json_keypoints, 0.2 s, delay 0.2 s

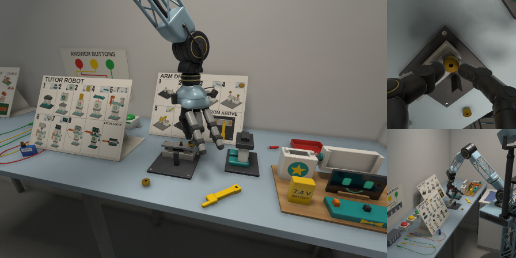R 714 -45 96, -2 -2 -100, -50 -86 3, 17, tips 0 -21 175, 30 124 157, 0 19 178, -30 125 157. Base. Camera 248 -341 369, 78 48 -41, 53 -85 0
{"arm": {"points": [716.6, -42.0, 216.0, 723.6, -29.2, 95.5, 705.2, -60.8, 96.6], "thumb": [0.0, -20.9, 175.3], "index": [30.3, 124.4, 157.3], "middle": [0.0, 19.0, 177.8], "ring": [-30.3, 124.7, 156.8]}, "base": [0.0, 0.0, 0.000]}

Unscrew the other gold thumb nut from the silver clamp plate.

{"arm": {"points": [718.8, -43.3, 215.1, 732.0, -40.0, 94.4, 696.2, -48.4, 95.9], "thumb": [0.0, -21.1, 175.3], "index": [30.3, 124.4, 157.4], "middle": [0.0, 19.1, 177.8]}}
